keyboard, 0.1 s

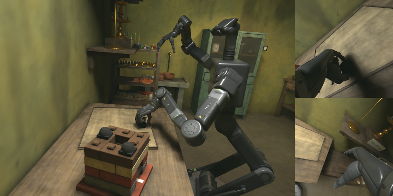R 139 84 1379, 0 100 0, -97 0 23, 96, tips 15 -12 123, 21 106 124, 4 106 125, -13 107 122, -28 104 102. L 11 499 1020, 0 100 0, 99 0 11, 22, tips 14 -21 124, 22 -73 126, 6 -43 71, -10 -40 63, -21 -40 58. Base. Camera 1324, 2 31 95, 100 -8 0

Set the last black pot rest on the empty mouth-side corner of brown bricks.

L> r1 x16 index 0 1 -1 middle 0 0 -1 ring 0 0 -1
